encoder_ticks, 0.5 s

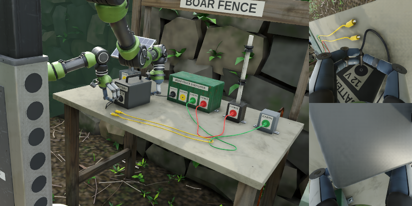R joints -13 40 51 -16 -107 -76, 635 -72 41, -15 37 -92, 17 92 34, 25, tips 0 -21 129, 12 20 130, -12 21 131. L joints -26 -4 111 -2 -100 -76, 408 -28 40, -3 -65 -76, 23 74 -63, 5, tips 0 13 127, 12 -10 129, -12 -9 131. Torso joints 648. Base. Camera -660 -870 552, 81 47 -35, 53 -85 9
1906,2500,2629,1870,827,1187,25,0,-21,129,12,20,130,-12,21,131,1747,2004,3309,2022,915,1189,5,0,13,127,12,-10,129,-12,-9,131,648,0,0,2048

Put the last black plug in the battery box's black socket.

1904,2493,2642,1870,822,1184,25,0,-21,129,12,22,131,-12,22,131,1758,2035,3277,2023,919,1172,0,0,4,123,12,-3,125,-12,-1,126,648,0,0,2048
